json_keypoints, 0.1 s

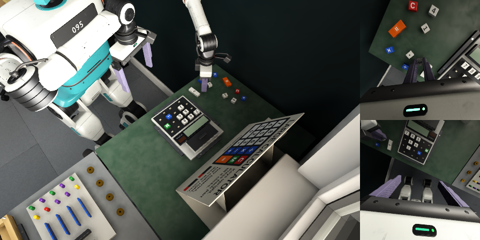R 373 8 254, 0 0 -100, 0 -100 0, 128. L 525 251 27, 0 0 -100, 46 -89 0, 18. Base. Camera 830 -403 905, -30 43 -85, 85 52 -3
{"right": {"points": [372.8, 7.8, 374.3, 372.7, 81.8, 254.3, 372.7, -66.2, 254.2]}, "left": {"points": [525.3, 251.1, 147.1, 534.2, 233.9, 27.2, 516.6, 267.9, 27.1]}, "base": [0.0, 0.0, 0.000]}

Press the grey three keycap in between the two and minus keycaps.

{"right": {"points": [372.4, 8.0, 374.2, 372.4, 82.1, 254.2, 372.4, -65.9, 254.2]}, "left": {"points": [522.6, 238.0, 171.4, 527.7, 229.2, 51.5, 517.5, 246.4, 51.4]}, "base": [-0.1, 0.0, 0.000]}
